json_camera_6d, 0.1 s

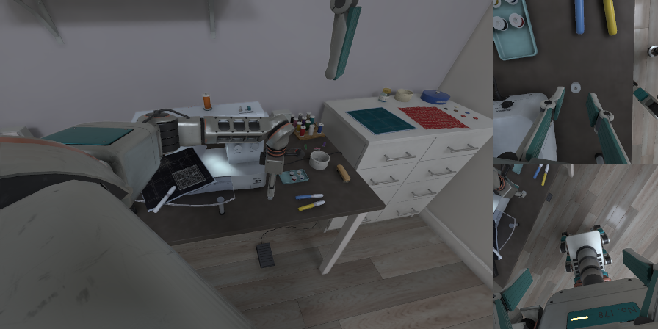R 154 -61 178, 0 75 66, 80 40 -45, 144. L 96 92 799, 0 75 66, -16 65 -74, 40. Camera 661, 0 -75 -66
{"right": {"position": [0.154, -0.061, 0.178], "rotation": [0.605, -0.525, 0.599, 0.797, 0.399, -0.454], "gripper": 0.144}, "left": {"position": [0.096, 0.092, 0.799], "rotation": [0.987, 0.106, -0.117, -0.158, 0.652, -0.742], "gripper": 0.040}}

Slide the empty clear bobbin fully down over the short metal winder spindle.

{"right": {"position": [0.154, -0.061, 0.179], "rotation": [0.605, -0.525, 0.599, 0.797, 0.399, -0.454], "gripper": 0.144}, "left": {"position": [0.096, 0.095, 0.801], "rotation": [0.988, 0.105, -0.117, -0.158, 0.651, -0.742], "gripper": 0.040}}
